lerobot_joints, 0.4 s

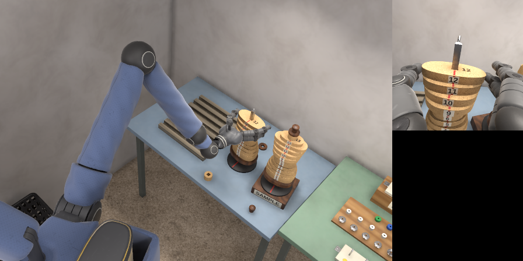R joints 4 129 -128 119 -17 -73 -54, -387 -974 300, -51 -86 0, -86 50 9, 146, tips 0 -88 174, 15 88 178, -15 73 178. Torso joints 501. Base. Camera -445 397 1645, 15 -67 -73, -96 -29 7
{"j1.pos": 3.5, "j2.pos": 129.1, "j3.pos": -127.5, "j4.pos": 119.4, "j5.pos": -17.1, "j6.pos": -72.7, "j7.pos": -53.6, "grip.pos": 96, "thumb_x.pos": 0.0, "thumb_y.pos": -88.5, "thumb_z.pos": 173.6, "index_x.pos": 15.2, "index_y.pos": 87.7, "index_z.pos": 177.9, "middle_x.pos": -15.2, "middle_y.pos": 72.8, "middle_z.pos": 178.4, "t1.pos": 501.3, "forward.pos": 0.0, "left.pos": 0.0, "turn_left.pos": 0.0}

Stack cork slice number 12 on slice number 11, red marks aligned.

{"j1.pos": -3.9, "j2.pos": 130.5, "j3.pos": -126.3, "j4.pos": 123.1, "j5.pos": 0.0, "j6.pos": -62.7, "j7.pos": -59.5, "grip.pos": 100, "thumb_x.pos": 0.0, "thumb_y.pos": -91.7, "thumb_z.pos": 174.0, "index_x.pos": 15.2, "index_y.pos": 90.6, "index_z.pos": 177.9, "middle_x.pos": -15.2, "middle_y.pos": 79.0, "middle_z.pos": 179.0, "t1.pos": 500.3, "forward.pos": 0.0, "left.pos": 0.0, "turn_left.pos": 0.0}
